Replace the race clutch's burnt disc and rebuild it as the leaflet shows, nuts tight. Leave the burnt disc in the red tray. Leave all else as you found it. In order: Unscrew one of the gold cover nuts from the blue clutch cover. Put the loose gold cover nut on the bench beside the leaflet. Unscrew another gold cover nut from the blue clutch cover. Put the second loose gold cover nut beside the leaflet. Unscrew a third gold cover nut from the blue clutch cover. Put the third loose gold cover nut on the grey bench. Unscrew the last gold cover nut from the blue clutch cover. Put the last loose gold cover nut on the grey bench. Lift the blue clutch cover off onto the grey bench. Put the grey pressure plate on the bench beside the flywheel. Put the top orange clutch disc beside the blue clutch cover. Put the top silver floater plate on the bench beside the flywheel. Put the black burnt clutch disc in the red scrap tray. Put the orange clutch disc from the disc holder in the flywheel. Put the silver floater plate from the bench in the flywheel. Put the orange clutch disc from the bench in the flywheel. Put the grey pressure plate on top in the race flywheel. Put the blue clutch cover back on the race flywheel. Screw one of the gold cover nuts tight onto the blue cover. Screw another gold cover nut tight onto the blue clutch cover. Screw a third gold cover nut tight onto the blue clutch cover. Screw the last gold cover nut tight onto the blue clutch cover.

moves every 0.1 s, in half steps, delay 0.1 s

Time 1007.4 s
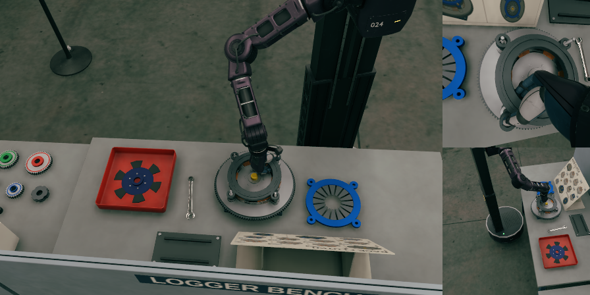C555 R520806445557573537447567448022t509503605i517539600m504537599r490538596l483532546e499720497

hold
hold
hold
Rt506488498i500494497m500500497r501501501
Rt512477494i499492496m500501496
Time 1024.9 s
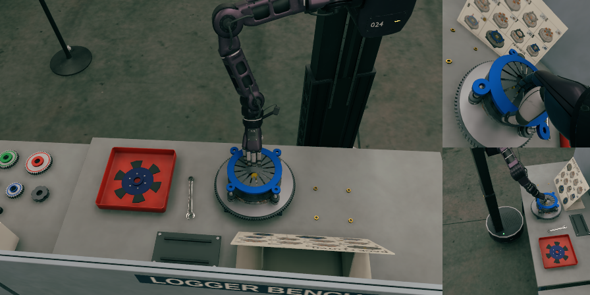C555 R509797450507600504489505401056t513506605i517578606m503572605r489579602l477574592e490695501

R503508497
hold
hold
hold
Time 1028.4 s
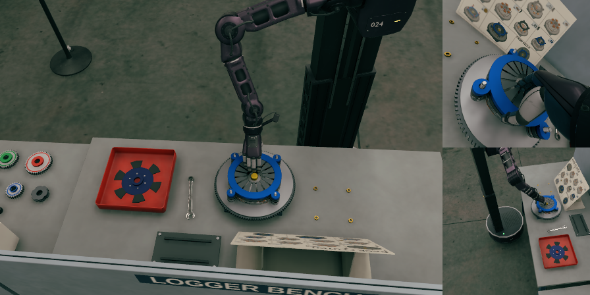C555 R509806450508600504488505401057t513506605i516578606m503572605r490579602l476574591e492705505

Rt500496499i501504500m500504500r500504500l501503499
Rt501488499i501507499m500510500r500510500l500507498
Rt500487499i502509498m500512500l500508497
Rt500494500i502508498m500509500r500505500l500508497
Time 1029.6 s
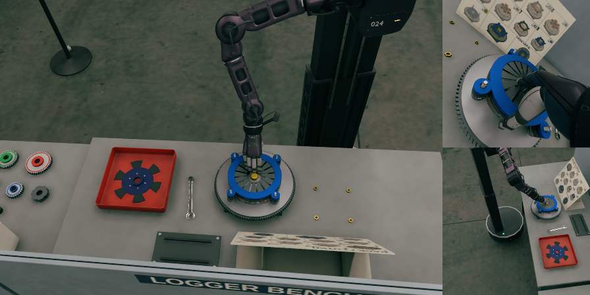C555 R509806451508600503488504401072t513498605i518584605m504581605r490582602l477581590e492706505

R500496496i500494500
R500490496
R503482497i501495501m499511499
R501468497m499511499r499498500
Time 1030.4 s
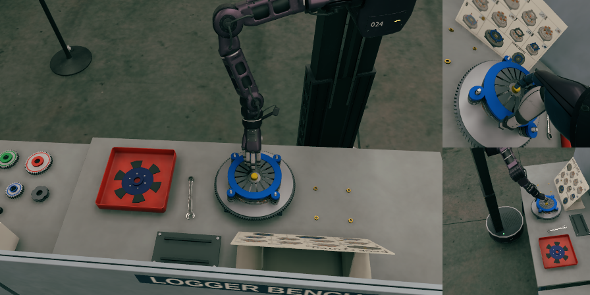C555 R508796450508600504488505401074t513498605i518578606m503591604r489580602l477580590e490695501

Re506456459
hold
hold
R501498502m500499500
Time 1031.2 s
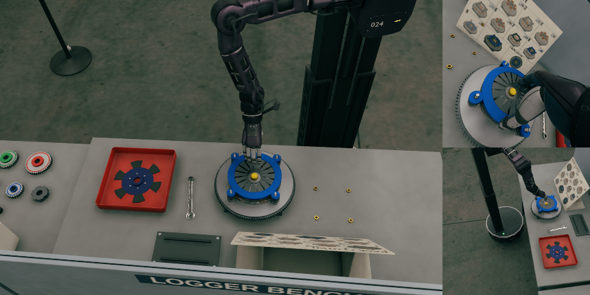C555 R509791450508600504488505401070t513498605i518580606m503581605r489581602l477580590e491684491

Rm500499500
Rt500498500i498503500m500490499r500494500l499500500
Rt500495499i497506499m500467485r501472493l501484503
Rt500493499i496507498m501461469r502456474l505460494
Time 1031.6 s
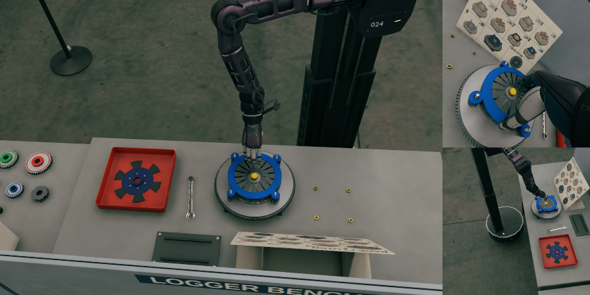C555 R509791450508600504488505401069t513497604i517582606m503575604r489577602l477579590e491685491

Rt500494499i496505498m502469460r502462459l506454471
Rt500496499r501480462l503470459
Rr501495481l500493467
Ri500501500
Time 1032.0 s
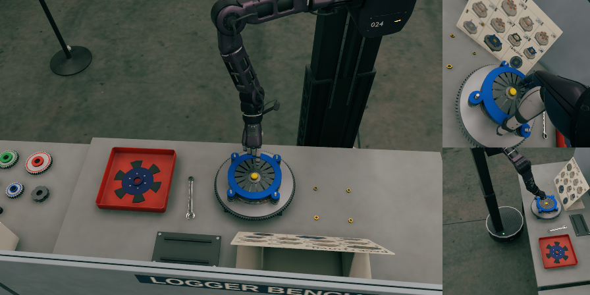C555 R509791450508600504488505401060t513490603i513588604m505537564r491534561l482531560e491685491

Rr500500498l501500497
Rr500501496l501500497
R506500498t500504501i500495501
R529506487499500503500t500510499i499486496r500500498
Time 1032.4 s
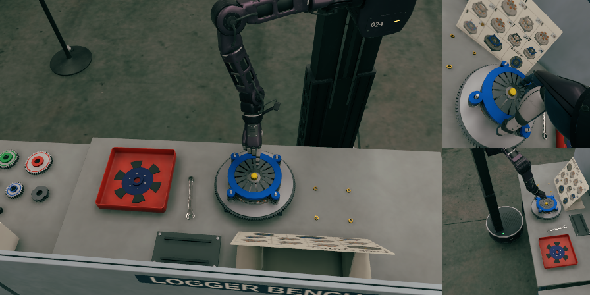C555 R509791450508600504488505401061t513490603i513589604m505537563r491534557l482533551e491685491

R560510473498500505500t500515494i500483490e494572562
R583514465496500506500t500515488i500486487e498604574
R598516459496498506500t500511488i501490491
R598518461498496505500t501511492i501490496
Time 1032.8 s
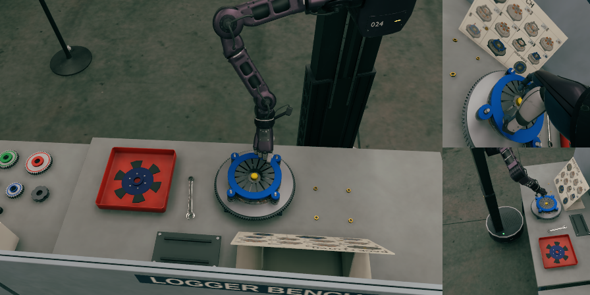C555 R520793445505600502488503401034t513507596i513570593m505537563r491534556l482533550e490696500

R600518458498496505500t501510497i501490499
R596522460498498505500t501510499i501495500
R590526462498500507500t500503500i500497500
R579538470498508505500i500499500
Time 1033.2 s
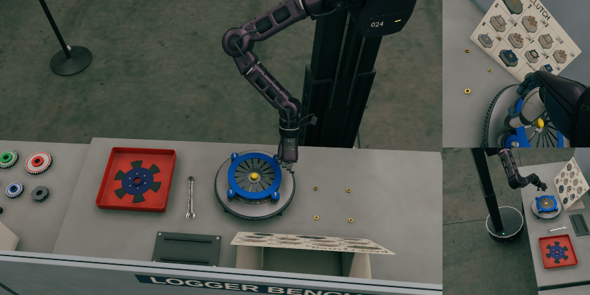C555 R538797437502600501489501401018t514518591i514560592m505537563r491534556l482533550e497718503

R568552481499520503500t500499500
R557568491498530501500t500502500
R552574495498534501500t500502499i500497499
R548578497498536501500t500500499i500499500e589574503
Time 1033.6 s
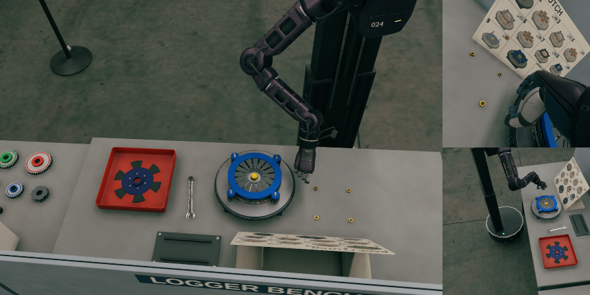C555 R551809433500600500473500404016t514519591i514559591m505537563r491534556l482533550e515741503

R548578497500536500500t500501500e591566498
R536558499500526500500i500501500e567544496
R520530501i500501500
R504506500
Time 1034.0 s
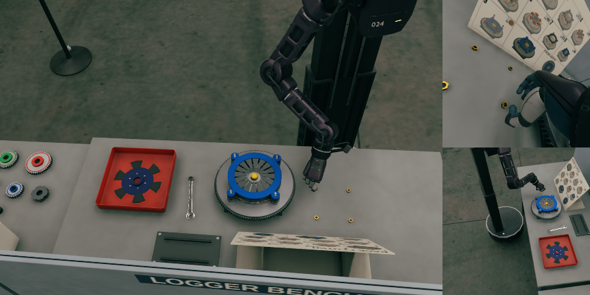C555 R558821433500600500456500410015t514520591i514558591m505537563r491534556l482533550e528750502

hold
hold
hold
hold
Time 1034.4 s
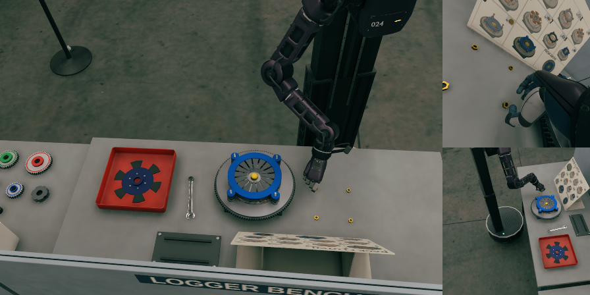C555 R558821433500600500457500410015t514520591i514559591m505537563r491534556l482533550e528750502

R501498502
hold
hold
hold
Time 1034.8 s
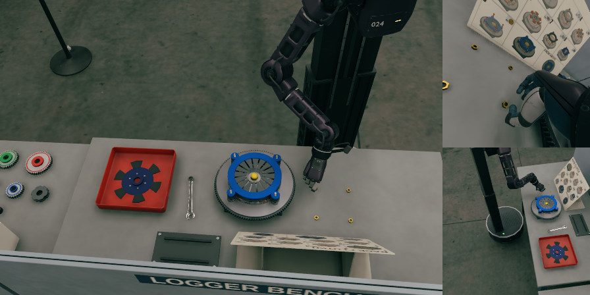C555 R558821433500600500457500410015t514520591i514559591m505537563r491534556l482533550e527750502

R503512501500488500500
R503524501500474500500
R502532499500466500500
R502530499500466500500
R502526499500476500500
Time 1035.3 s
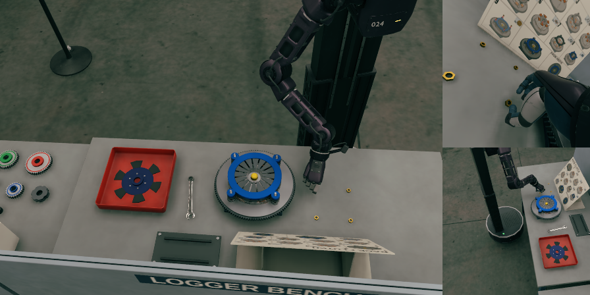C555 R558825433500600500472500404015t514520591i514559591m505537563r491534556l482533550e526749501

R503520501
R503516501
R503514501
R502510499
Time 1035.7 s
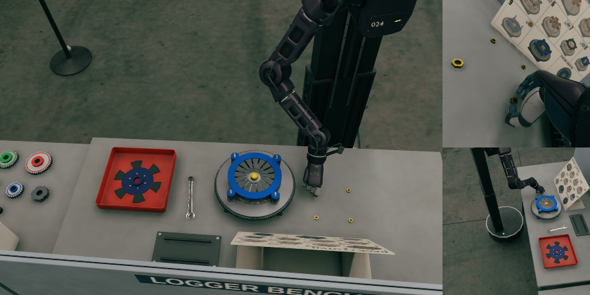C555 R558829433500600500479500402015t514520591i514559591m505537563r491534556l482533550e527750501

hold
hold
Rt501505500i500496501
hold
Ri501495501
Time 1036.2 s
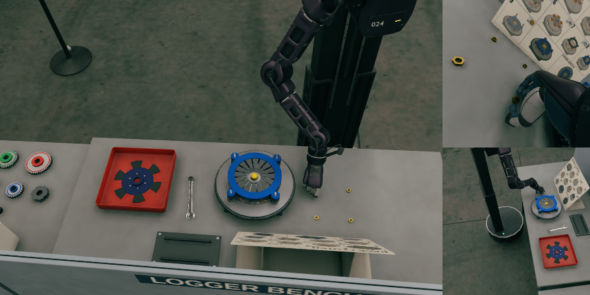C555 R558830433501600500479500402014t514521591i514558591m505537563r491534556l482533550e527750501

Ri500495500
Rt500501500i501495500
Rt500502500i500495500
Rt500502500i501495501
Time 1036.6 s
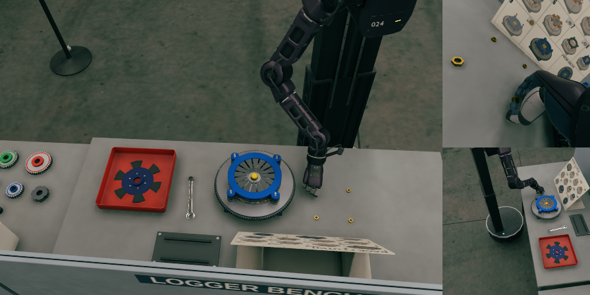C555 R558830433500600500479500402007t515525591i515552591m505537563r491534556l482533550e527750501

Rt500503500i500495501
Rt500500499i500499499
Rt500503498i500498498m500500498r500500498l500500498
Rt501504497i501497497m500500497
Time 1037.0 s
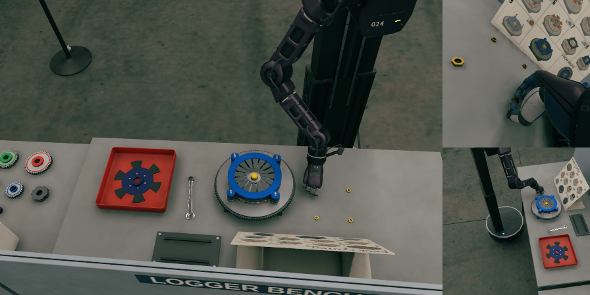C555 R558830433501600500479500402004t514526591i515548592m505537563r491534556l482533550e527750501

Rt501505498i501495498r500500497
Rt501505498m500500497l501500498
Rm500500497r500500498
Rr500500498l501500498
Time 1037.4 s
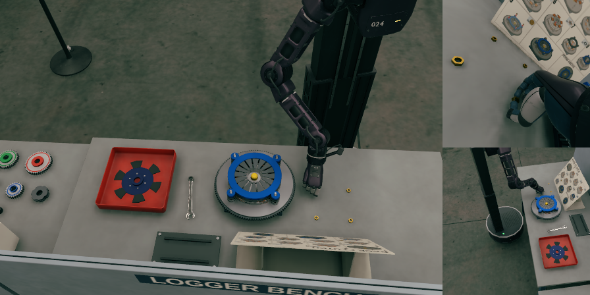C555 R558830433500600500479500402004t515526590i516548591m505537559r492533553l482533548e527750501

Rm500500497r500500498l500500498
R502498499
R502494499m500500498r500500498l500500498
R502490499m500500498r500500498
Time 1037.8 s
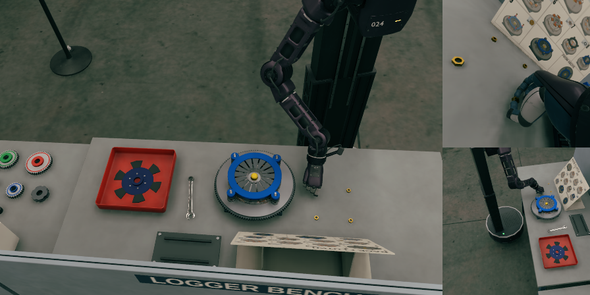C555 R558830433501600500479500402004t515526590i516548591m505537555r492533550l482533545e527750501

R500486500
R501480502
R503474501m500501498r500501499l500501499
R503466501
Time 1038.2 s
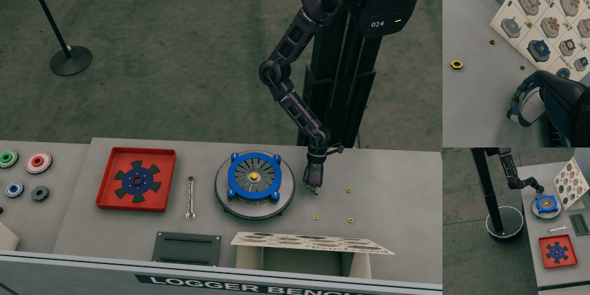C555 R558826433501600500479500402004t515526590i516548591m505537554r492533549l482533544e525748501

R502454499
R500458500
R503474501
Rr500501499l500501499
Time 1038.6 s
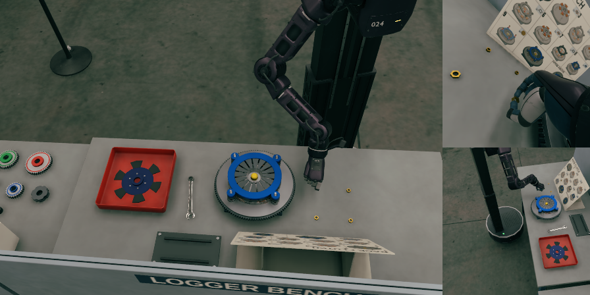C555 R558819433500600500479500402004t515527590i516548591m505538552r492534548l482534543e521746502

hold
hold
hold
R499462498r499501500e478482493
R493428498500502500500e461468493
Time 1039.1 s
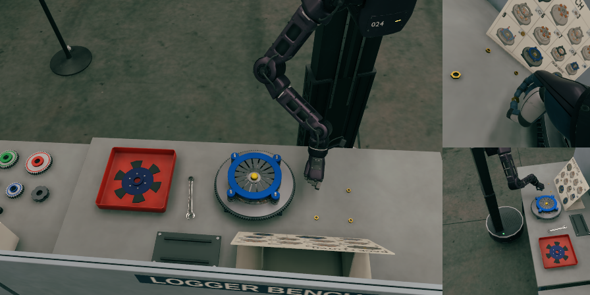C555 R558817433501600500479500402004t515527590i516548591m505538552r492535547l482535542e520745501

R482420498501512502500e460468496
R473440502501524502500
R465452503500530500500
R460456502500532500500
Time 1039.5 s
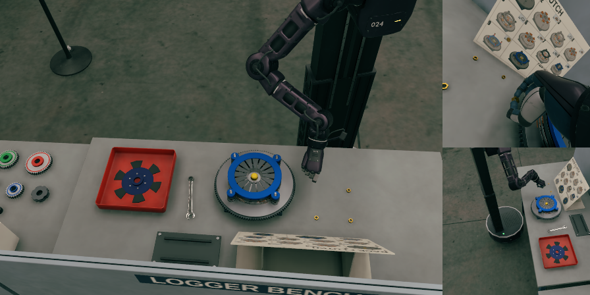C555 R553804433500600500467500406004t515527590i516548591m505538552r491536547l482535542e514741501

R457460505500534500500
R457466510501532502500
R448476526501520502500
R437484543
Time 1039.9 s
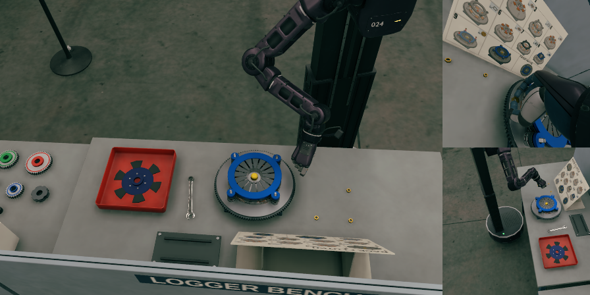C555 R544797435500600500449500414004t515527590i516548591m505538552r491536547l482535542e511737504

R428492557500502500500
R429496561e441422535
R433502561e449422528
R439506555
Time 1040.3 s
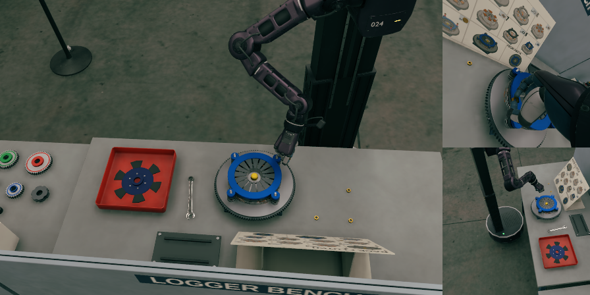C555 R530796447500600500449500414004t515527590i516548591m505538552r491536547l482535542e500723511

R459518539
R480524520
R496520506
hold
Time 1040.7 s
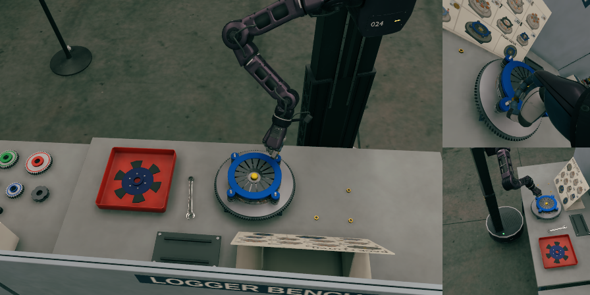C555 R525800452500600500449500414004t515527590i516548591m505538552r491536547l482535542e497720514

R502502499
hold
hold
R502504499
R504508499
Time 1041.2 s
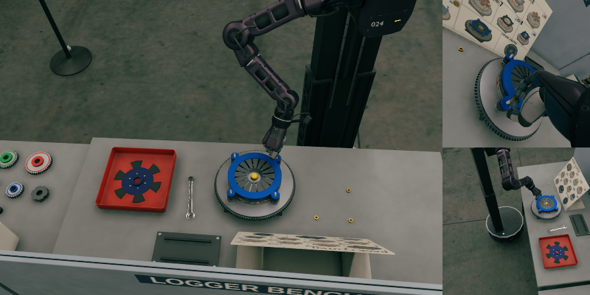C555 R524801452500600500449500414004t515527590i516548591m505538552r491536547l482535542e498720514

R504510499
R502508499
R502506499
R502506499
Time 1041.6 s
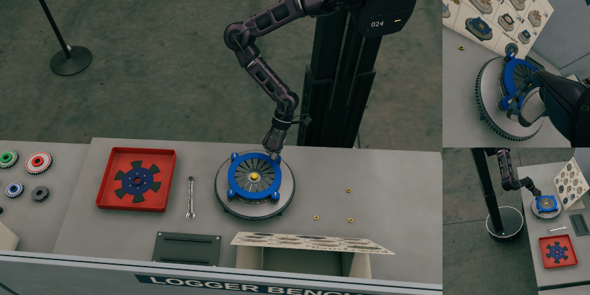C555 R524802452500600500448500414004t515527590i516548591m505538552r491536547l482535542e498721515

Rt500504499i501495497
R502504499
R502506499
R502508499
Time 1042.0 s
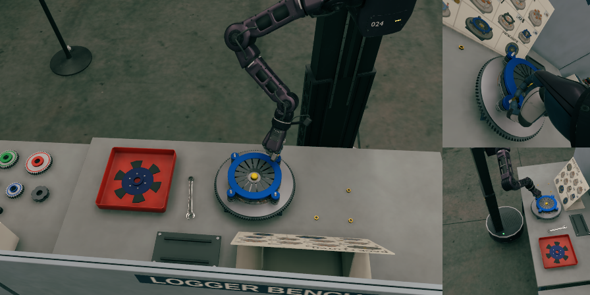C555 R524803452500600500448500414004t515526590i516548591m505538552r491536547l482535542e499722515

R503508501
R503508501
R503506501
R503504501
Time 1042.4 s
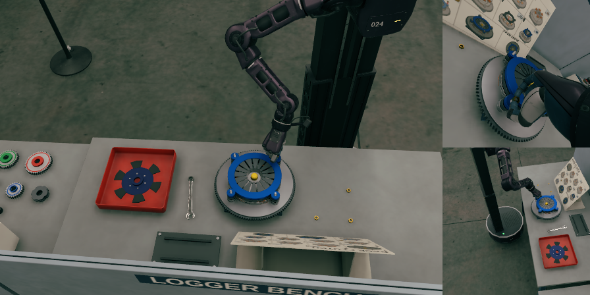C555 R524805452500600500449500414004t514527590i516548591m505538552r491536547l482535542e499723515

hold
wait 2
R503500503t501503499i501496498
R504500505t500501500i500499500
Rt500499500i500501500
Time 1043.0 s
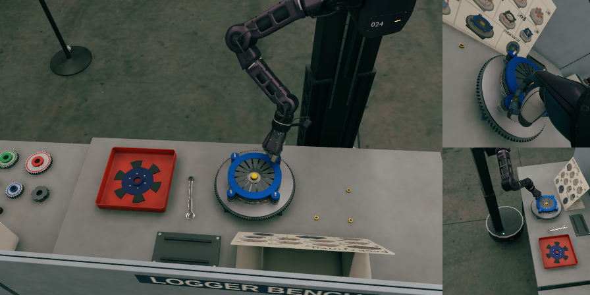C555 R525805452500600500449500414004t515527590i516548591m505538552r491536547l482535542e500723515

R504500505t500496500i500503500
Ri500503499
Rt500498500
hold
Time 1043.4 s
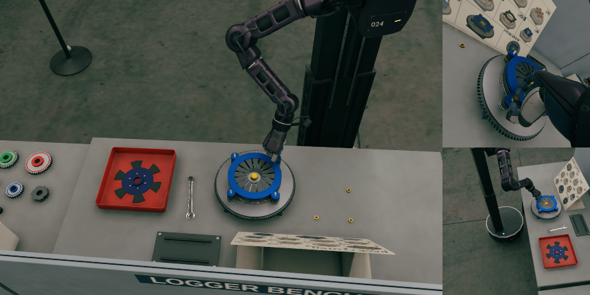C555 R525805452500600500449500414009t515524590i516553591m505538552r491536547l482535542e500724516

hold
R518500504
R529500508i499499500
R509500518
R477500524i500496499
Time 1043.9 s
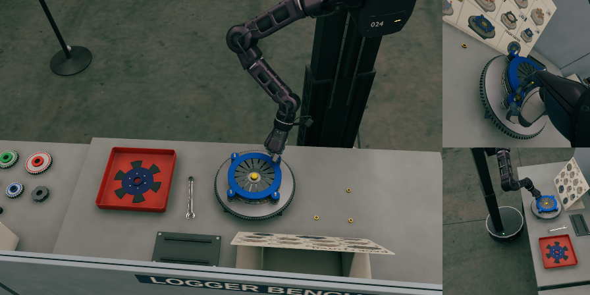C555 R528805453500600500449500414010t514524590i515555591m505538552r491536547l482535542e501725517

R457500505i500496499
R458502484i500493498
R496498465
R534498466i500501500m500499504r500498502l500499501e516528479
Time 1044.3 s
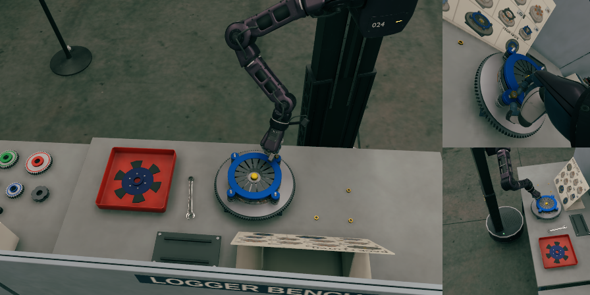C555 R522805453500600500449500414009t514524590i515552591m505538552r491536547l482535542e499722516

R551498494i499504501m500499505r501497503l500498504
R541498519t502502499
R503500537m500500504r500500502
R468500535i500501500m500500504r500501504l501500503
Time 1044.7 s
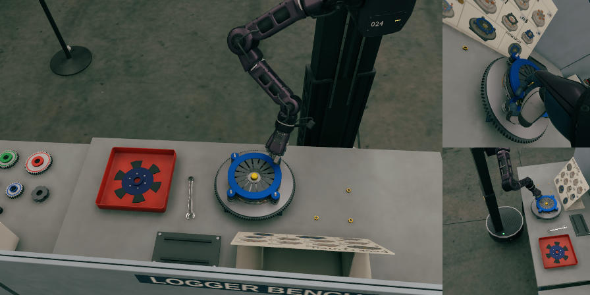C555 R528805452500600500449500414009t514524590i515554591m505537557r492533550l481533546e501725516

R455500506m500500504l501500503
R455502483
R497500465i500497499
R534498466i500499500r500500502l500500501
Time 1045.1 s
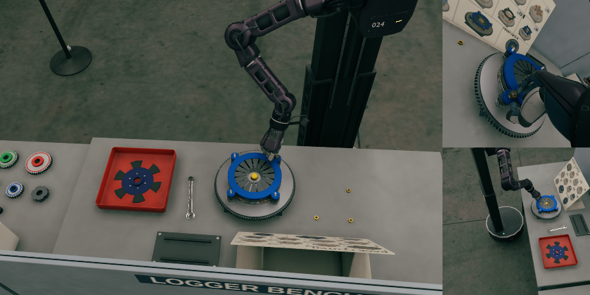C555 R522805453500600500449500414009t514524590i515555591m505537561r492534554l482533549e499721516

R551498494m500500501
R541496519e506510511
R503500537e490482514
R468502535
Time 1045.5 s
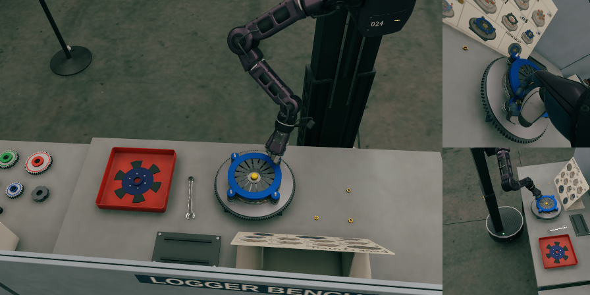C555 R528805452500600500449500414009t514524590i515555591m505537562r492534555l482533550e500725516

R455500506
R459504483
R499498462i500497499
R536498465i500499500
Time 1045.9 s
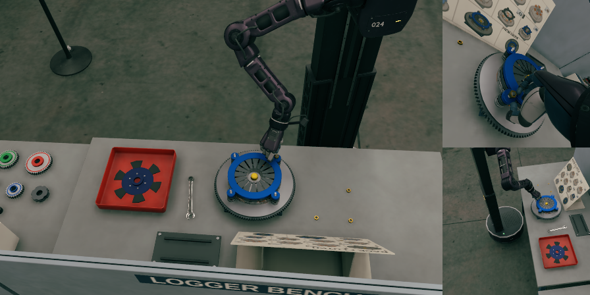C555 R521805452500600500449500414009t514524590i515555592m505537562r492534555l482533550e499722514

R549498494
R539498519
R503502537
R470500535
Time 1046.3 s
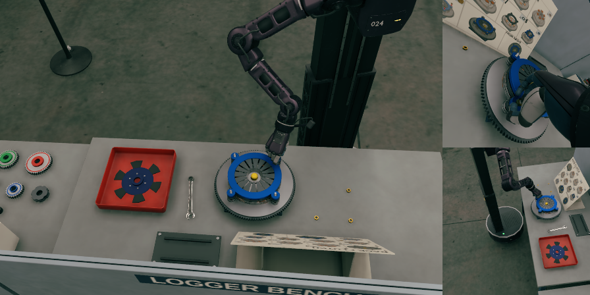C555 R528805452500600500449500414009t514524590i515554592m505537562r492534555l482533550e501726515

R455500506
R459502483e488482479
R499500464i500497499e503510473
R533498464
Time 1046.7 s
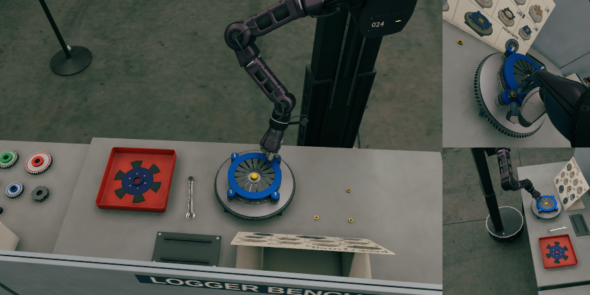C555 R521805452500600500449500414009t514524590i515554592m505537562r492534555l482533550e499722514

R549498494i499500500
R539498519i500501500
R506502538
R470500533
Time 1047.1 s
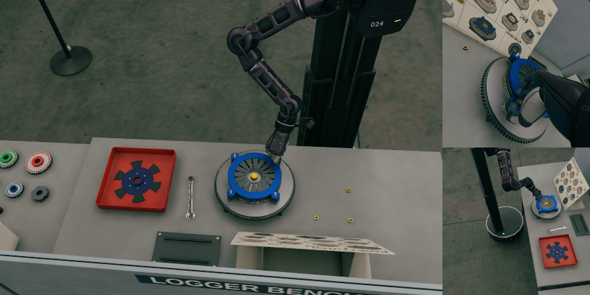C555 R528805452500600500449500414009t514524590i515554592m505537562r492534555l482533550e501726515

R455500504
R461502482i499495499
R499498464
R534498466i500499500
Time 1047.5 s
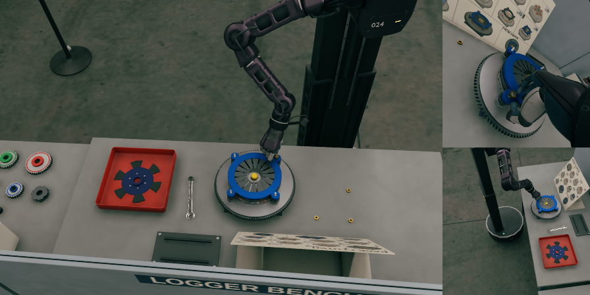C555 R521805452500600500449500414009t514524590i515555592m505537562r492534555l482533550e499722514

R549500494
R539498519
R504500539e491482516
R470500535
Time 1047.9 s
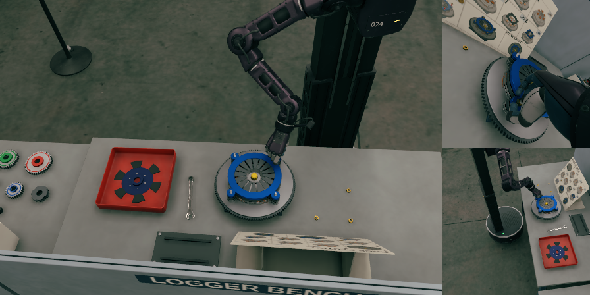C555 R528805452500600500449500414009t514524590i515554592m505537562r492534555l482533550e500725516

R455500506
R461502482
R497500463i500497499
R533500464i500499500
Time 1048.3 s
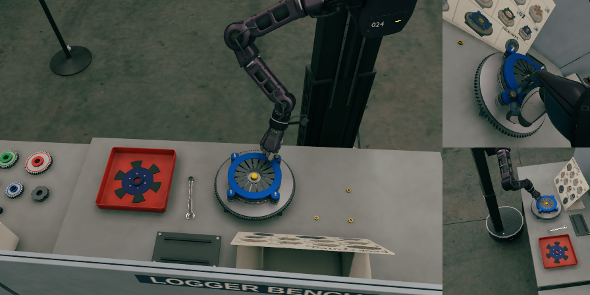C555 R522805453500600500449500414009t514524590i515555592m505537562r492534555l482533550e498721515

R549500494
R539498519
R503500537
R470500533
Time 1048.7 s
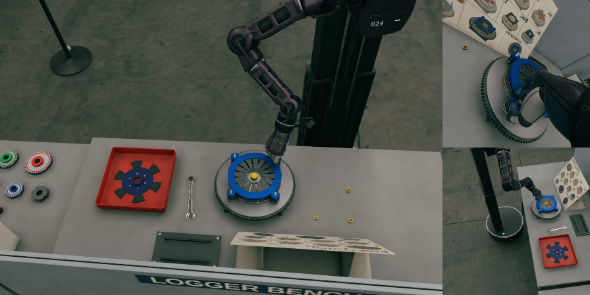C555 R528805452500600500449500414009t514524590i515554592m505537562r492534555l482533550e501726515

R457500505e480466493
R459502483
R497500465
R534498466
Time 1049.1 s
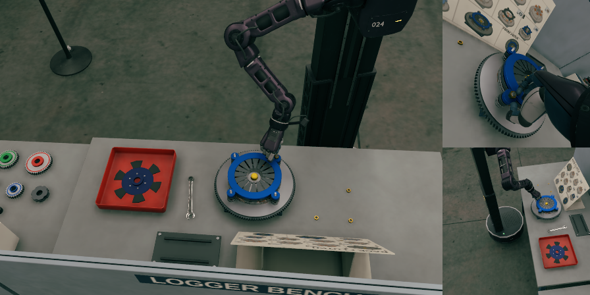C555 R522806453500600500449500414009t514524590i515555592m505537562r492534555l482533550e498721515

R549498494
R541498519
R503502537
R470500535
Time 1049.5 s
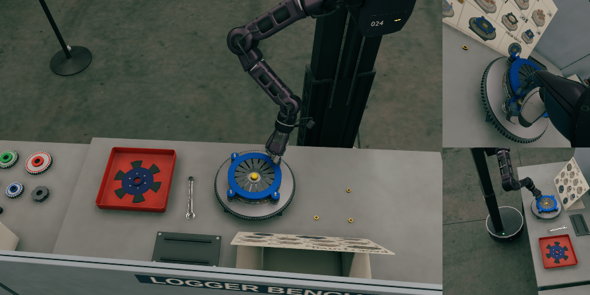C555 R528805453500600500448500414009t514524590i515554592m505537562r492534555l482533550e501725516

R455500506
R460502483
R497500465
R534498466
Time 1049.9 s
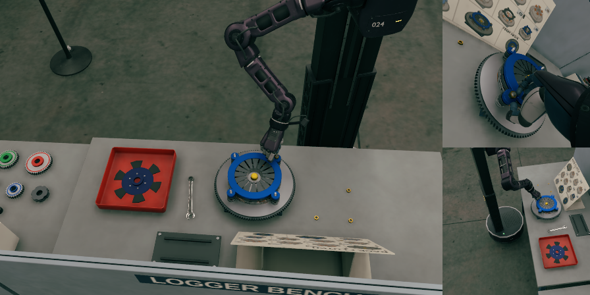C555 R522806453500600500449500414009t514524590i515554592m505537562r492534555l482533550e498721515

R549498494e515526494
R539498519
R503502535
R470502533
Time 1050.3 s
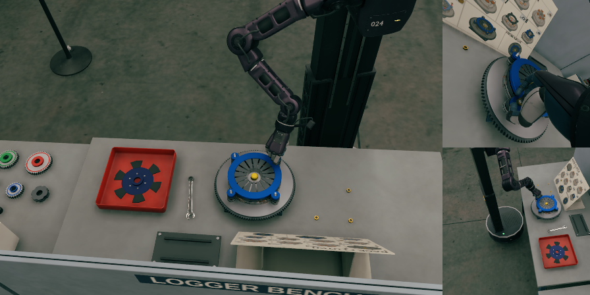C555 R528805453500600500448500414009t514524590i515554592m505537562r492534555l482533550e500724515

R455500506
R458502484
R496500467
R531498463
